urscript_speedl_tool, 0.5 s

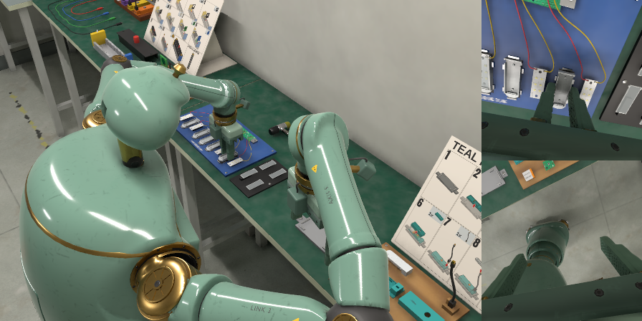R 97 712 669, 0 100 0, 40 0 -91, 110. L -82 1015 1291, 0 100 0, 56 0 -83, 21. Base. Camera 1041, -3 63 78, 100 4 0

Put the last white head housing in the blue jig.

speedl(in_tool([0.000, 0.000, 0.000, 0.00, 0.00, 0.00]), a=5) # right
rq_move(0) # right
speedl(in_tool([0.001, 0.000, 0.010, 0.00, 0.01, 0.00]), a=5) # left
rq_move(213) # left
set_base([0.000, 0.000, 0.000])
